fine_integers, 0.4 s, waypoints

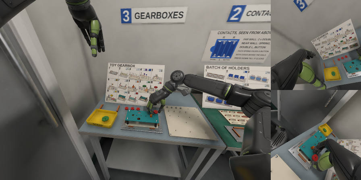R 440 -328 59, -2 0 -100, 30 95 -1, 25, tips 15 27 124, 24 68 125, 7 67 125, -10 40 66, -21 39 59. L 523 -82 391, -1 0 -100, -94 34 1, 96, tips 15 12 123, 21 -106 124, 4 -106 125, -13 -107 121, -28 -104 102. Base. Camera 103 -41 445, 79 -37 -50, -42 -91 0
43958,-32819,5854,-4776,-30841,128,2544,1519,2702,12433,2406,6760,12490,663,6732,12496,-991,4000,6591,-2100,3926,5924,52270,-8220,39071,18052,-25589,-56,9600,1469,1220,12299,2140,-10620,12405,406,-10588,12549,-1276,-10727,12137,-2836,-10415,10238,0,0,0

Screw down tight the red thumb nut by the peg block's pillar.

44227,-32858,5746,-5546,-30705,207,2094,1532,2669,12424,2407,6344,12484,670,6172,12498,-999,3997,6582,-2134,3926,5857,52278,-8237,39049,18049,-25587,-63,9600,1481,1155,12337,2134,-10586,12423,411,-10606,12546,-1268,-10648,12141,-2793,-10340,10271,1,-3,-3
